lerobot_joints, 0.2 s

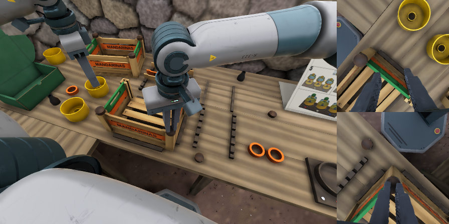R joints 101 -3 -88 119 -80 86 82, 340 120 163, 0 0 -100, -65 76 0, 10. L joints 119 84 -98 132 -74 103 15, 381 437 217, 0 0 -100, 57 82 0, 46. Torso joints 684. Base. Head 24 53. Camera 122 33 560, 54 24 -80, 40 -92 0
{"right_j1.pos": 101.0, "right_j2.pos": -3.0, "right_j3.pos": -87.9, "right_j4.pos": 119.4, "right_j5.pos": -80.0, "right_j6.pos": 86.0, "right_j7.pos": 81.9, "right_grip.pos": 8, "left_j1.pos": 119.0, "left_j2.pos": 83.7, "left_j3.pos": -98.4, "left_j4.pos": 131.6, "left_j5.pos": -74.1, "left_j6.pos": 103.0, "left_j7.pos": 14.8, "left_grip.pos": 36, "t1.pos": 683.7, "forward.pos": 0.0, "left.pos": 0.0, "turn_left.pos": 0.0, "pan.pos": 23.6, "tilt.pos": 53.4}

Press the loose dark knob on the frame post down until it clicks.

{"right_j1.pos": 100.6, "right_j2.pos": -3.1, "right_j3.pos": -88.3, "right_j4.pos": 119.4, "right_j5.pos": -80.4, "right_j6.pos": 85.8, "right_j7.pos": 82.0, "right_grip.pos": 8, "left_j1.pos": 119.0, "left_j2.pos": 83.7, "left_j3.pos": -98.4, "left_j4.pos": 131.6, "left_j5.pos": -74.1, "left_j6.pos": 103.0, "left_j7.pos": 14.8, "left_grip.pos": 36, "t1.pos": 683.7, "forward.pos": 0.1, "left.pos": 0.0, "turn_left.pos": 0.0, "pan.pos": 23.6, "tilt.pos": 53.4}
